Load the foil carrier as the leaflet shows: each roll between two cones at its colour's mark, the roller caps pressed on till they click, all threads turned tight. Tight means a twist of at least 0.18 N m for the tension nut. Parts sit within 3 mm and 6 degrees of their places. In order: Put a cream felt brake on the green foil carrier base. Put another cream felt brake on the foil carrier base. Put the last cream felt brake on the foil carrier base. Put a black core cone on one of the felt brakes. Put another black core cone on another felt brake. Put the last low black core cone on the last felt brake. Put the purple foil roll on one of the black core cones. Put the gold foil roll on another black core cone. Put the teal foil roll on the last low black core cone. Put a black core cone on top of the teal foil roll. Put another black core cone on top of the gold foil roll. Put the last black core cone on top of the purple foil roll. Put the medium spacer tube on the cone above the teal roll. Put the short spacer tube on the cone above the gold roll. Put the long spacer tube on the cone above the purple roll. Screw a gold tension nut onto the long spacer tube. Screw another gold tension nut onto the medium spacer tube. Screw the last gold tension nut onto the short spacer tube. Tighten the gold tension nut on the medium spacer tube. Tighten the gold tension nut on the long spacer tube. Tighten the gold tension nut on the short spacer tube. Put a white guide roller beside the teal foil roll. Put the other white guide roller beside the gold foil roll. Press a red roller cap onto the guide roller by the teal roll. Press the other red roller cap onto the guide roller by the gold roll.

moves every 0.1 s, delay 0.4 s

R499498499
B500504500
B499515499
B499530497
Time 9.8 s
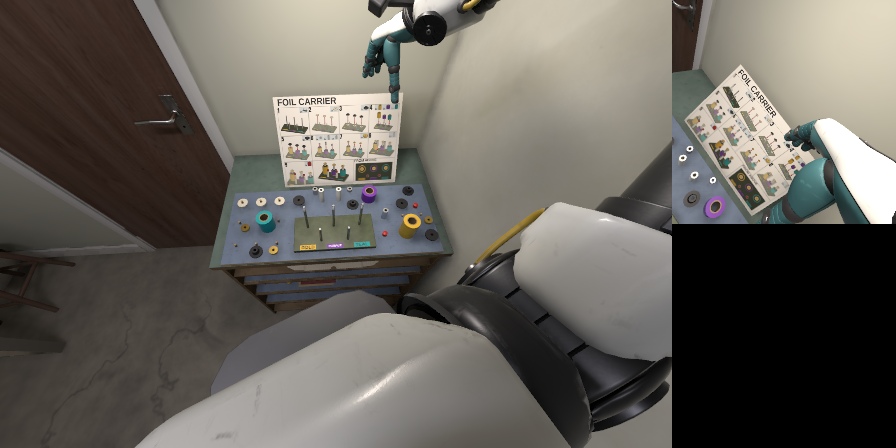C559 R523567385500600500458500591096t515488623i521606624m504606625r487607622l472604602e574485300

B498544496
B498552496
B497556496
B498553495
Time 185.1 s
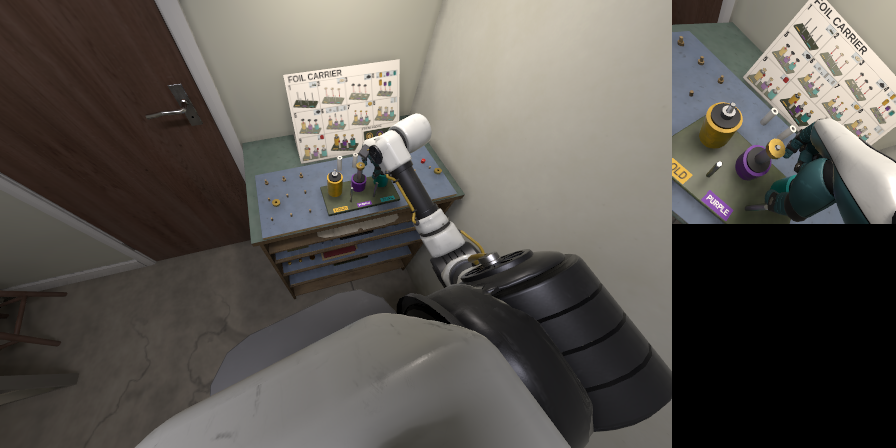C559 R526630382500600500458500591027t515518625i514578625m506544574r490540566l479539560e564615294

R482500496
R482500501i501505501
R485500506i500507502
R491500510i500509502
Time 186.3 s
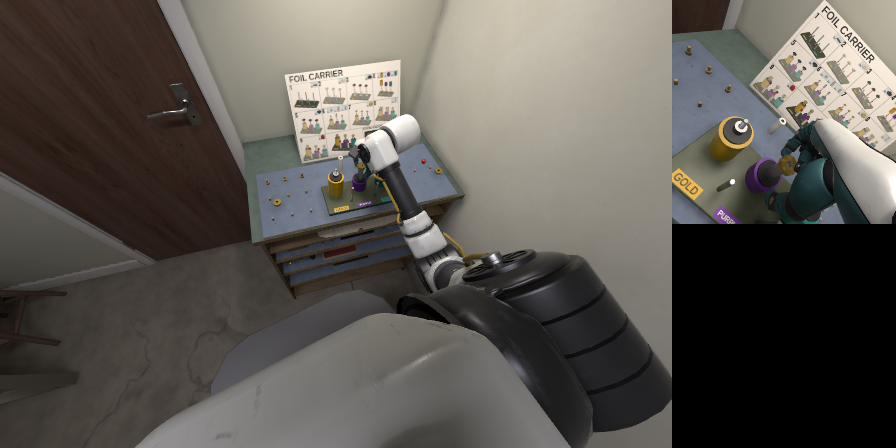C559 R520630383500600500457500590029t515519625i516581626m506544574r490540566l479539560e556617294

R501498487i501493499
R495498488i501495499
R490499490
R484499492i501497500
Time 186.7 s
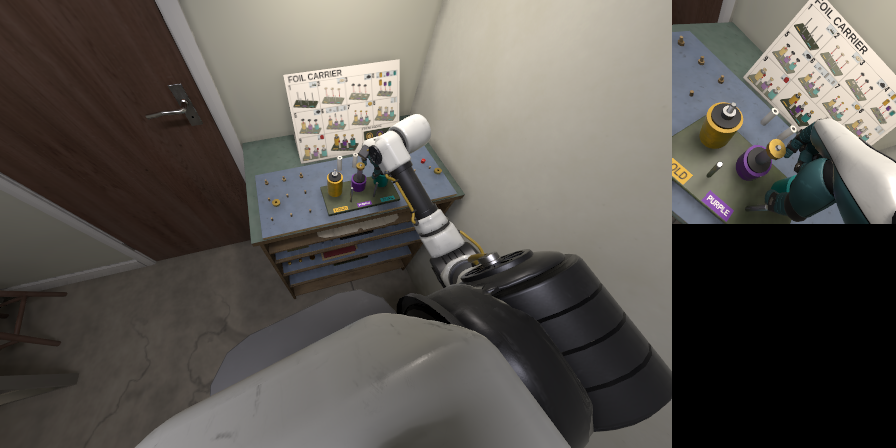C559 R526631382500600500458500591028t515518625i514579626m506544574r490540566l479539560e564615293

R481500495
R481500501i501504501
R485500507i500506501
R491500510i500509502
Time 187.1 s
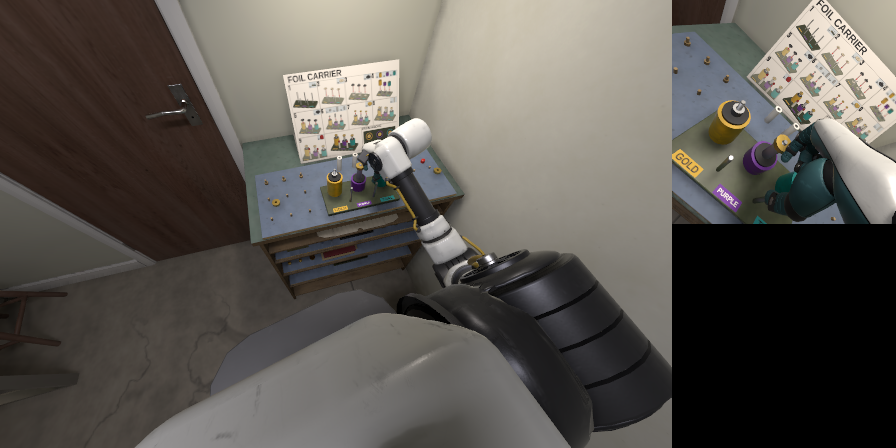C559 R524630378500600500458500591023t515518625i514570624m506544574r490540566l479539560e565616291

R498500512i499508501
R505499511i499509501
R510498510
R509498509i498503500
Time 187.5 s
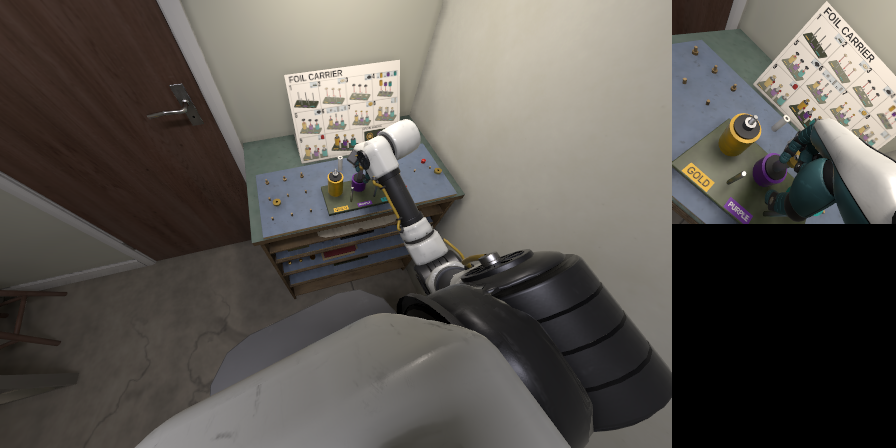C559 R518630379500600500458500591023t515519625i516570625m506544574r490540566l479539560e556619291

R502499508i498500500
R495498506i498496500
R493496506i499496500
R495496505i500496500
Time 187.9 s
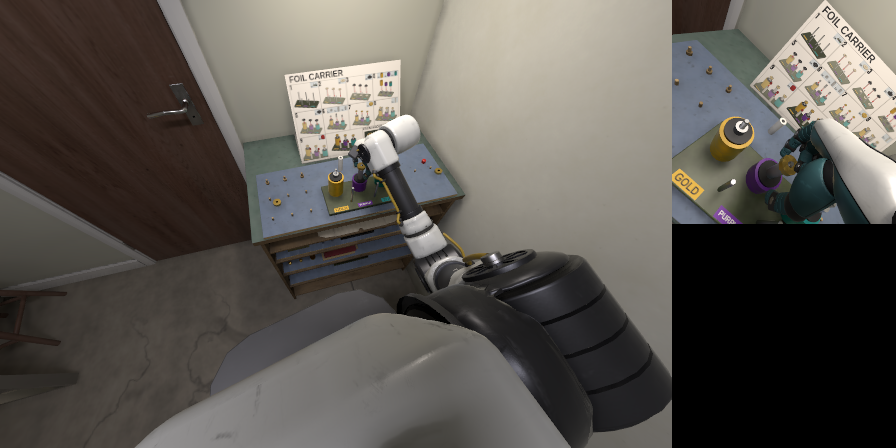C559 R520630383500600500457500590029t515519625i517581626m506544574r490540566l479539560e556617294

hold
hold
R500499499
hold
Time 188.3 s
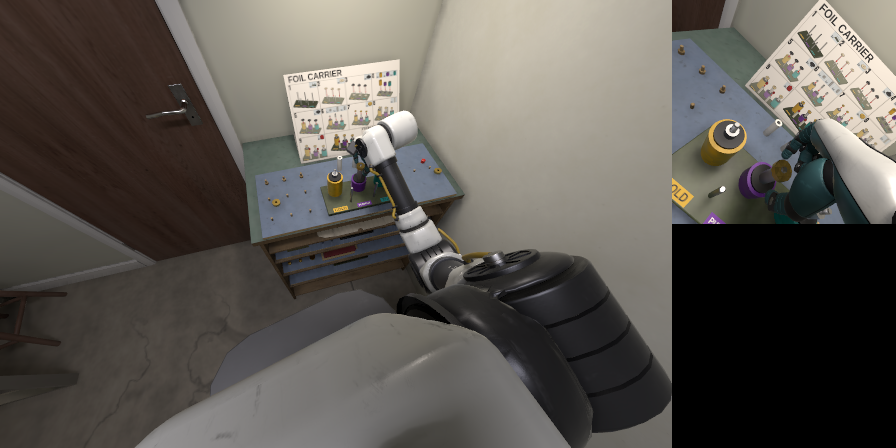C559 R518630386500600500458500591027t515518625i514577626m506544574r490540566l479539560e553617296

R500498499
R499496499
R500491499
R502484500500502500500
R509481502500506500500
R517483504500510500500
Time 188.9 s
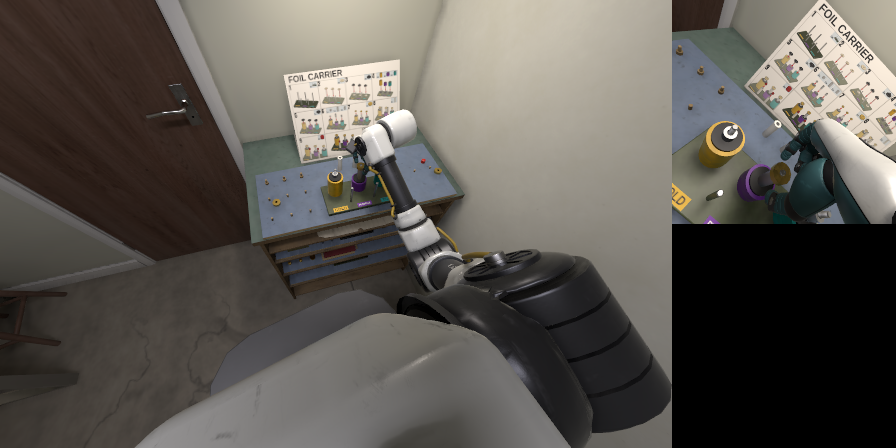C559 R518630386500600500458500591026t515518625i515575626m506544574r490540566l479539560e552617297

R526490506500514500500
R534496509500517500500
R538503510500519500500
R538507510500519500500
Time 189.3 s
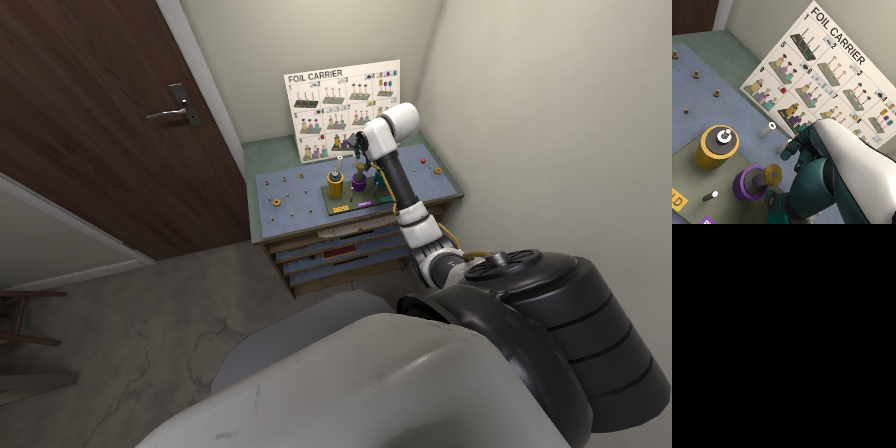C559 R520625387500600500461500592026t515518625i515575626m506544574r490540566l479539560e553615299

R536510509501519500500
R536511509501519499500
R535512509500519499500
R535512510500518499500
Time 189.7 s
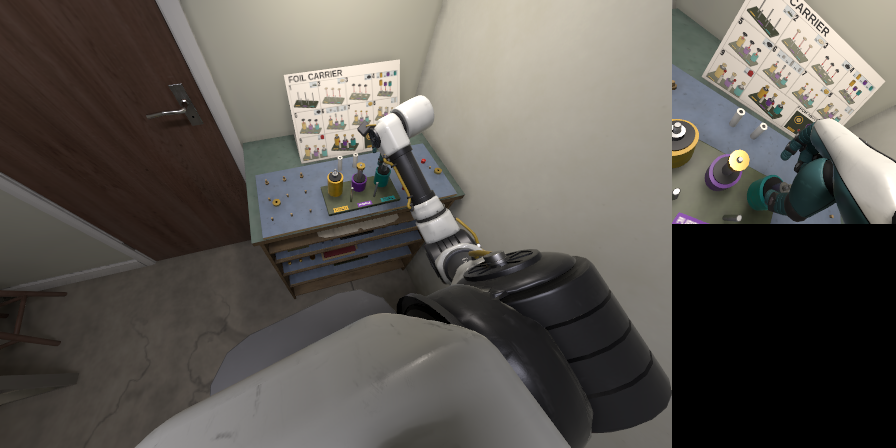C559 R533624391500600500483500599026t515518625i515575626m506544574r490540566l479539560e562612300

R535514510500519500500
R535515509500519500500
R535514509501519499500
R535514509501519499500
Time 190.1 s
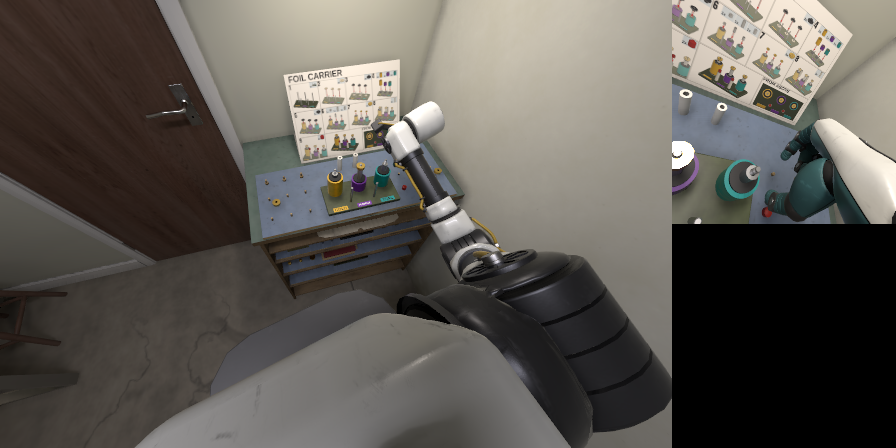C559 R548629395500600500510500599026t515518625i515575626m506544574r490540566l479539560e569609299

R535515509500519499500
R535515509500519500500
R534516509500519500500
R534515509501519499500
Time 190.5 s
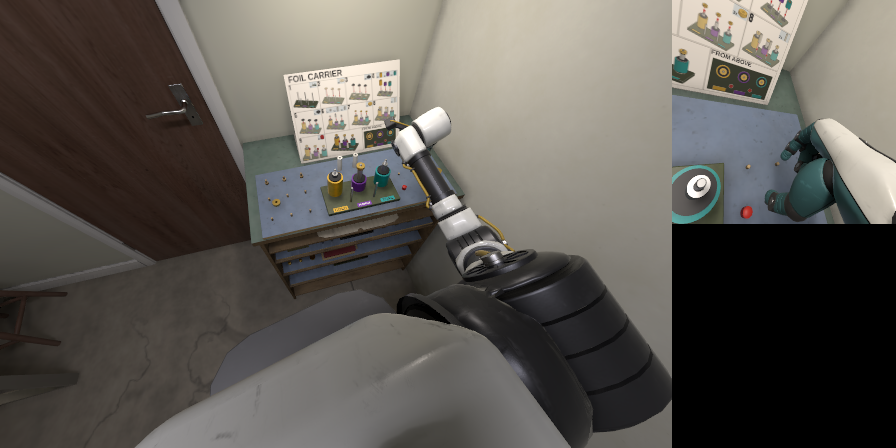C559 R563636399499600500537500593026t515518625i515575626m506544574r490540566l479539560e571607300

R534516509500519499500
R534516509500519499500
R530514508500516499500
R524512506501511499500
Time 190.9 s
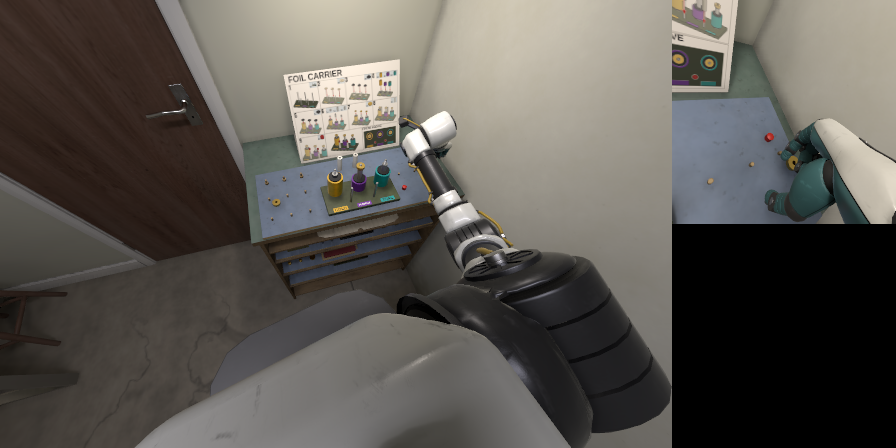C559 R578643404499600500560501580026t515518625i515575626m506544574r490540566l479539560e570606303

R515508503501506499500
hold
hold
R499498498500500500500
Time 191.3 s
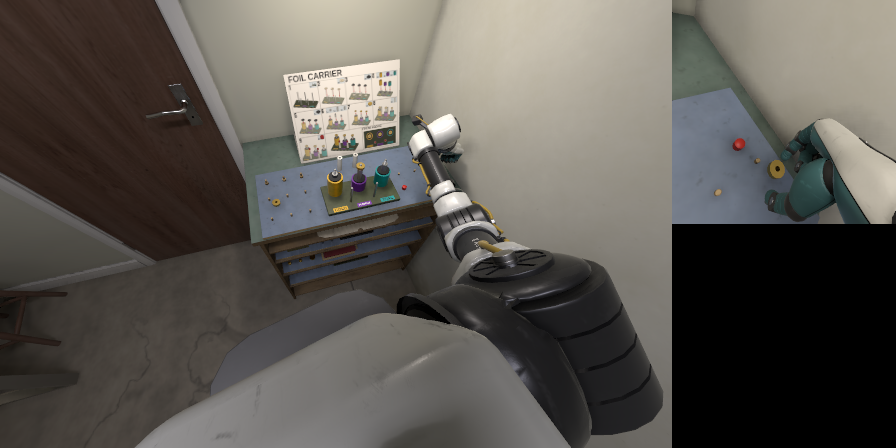C559 R592650407499600499579501562026t515518625i515575626m506544574r490540566l479539560e565602311

hold
hold
R499502498
R498508497
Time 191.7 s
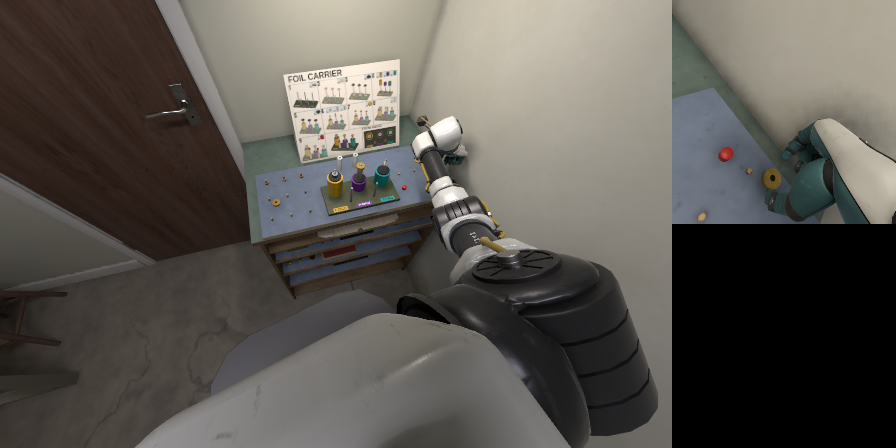C559 R596652409500600500582500557026t515518625i515575626m506544574r490540566l479539560e563600313

R498511497
R499509498
R500505498
hold
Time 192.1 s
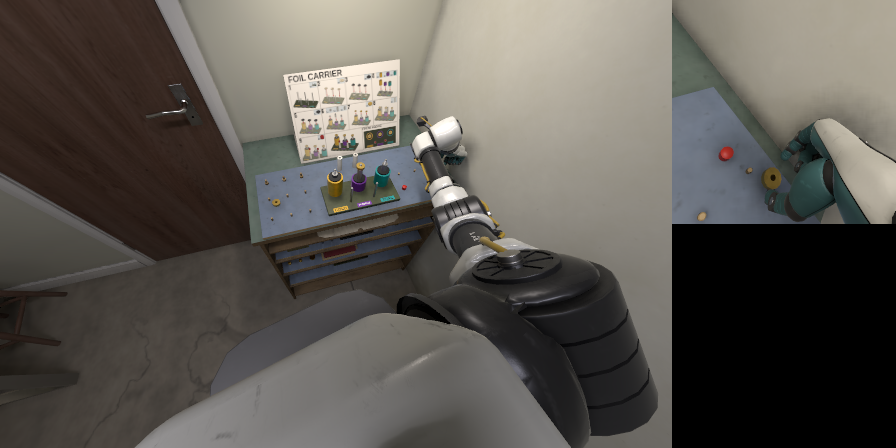C559 R596653409500600500582500557026t515518625i515575626m506544574r490540566l479539560e563600314

hold
hold
hold
Rt500501500i500497500
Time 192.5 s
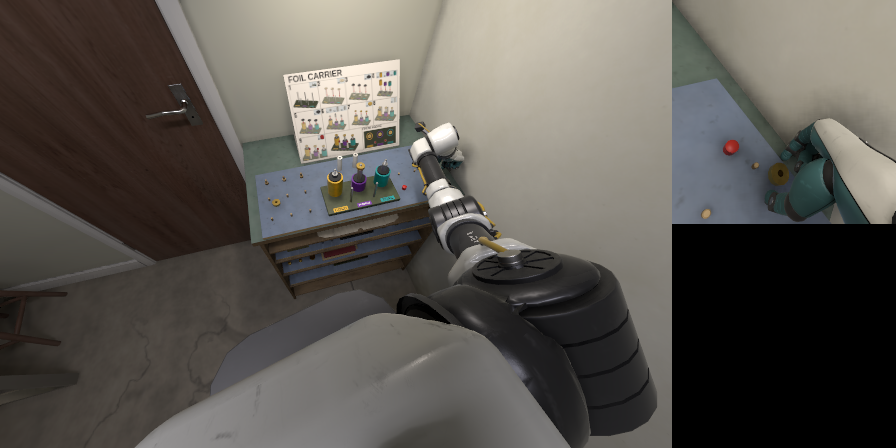C559 R596658408500600500582500557026t515518625i515575626m506544574r490540566l479539560e561600314

Rt500512500i500487500
Ri500492500
Rt500507499i500491499
Rt500502499
Rt500504499i501491498m500500499l500500499
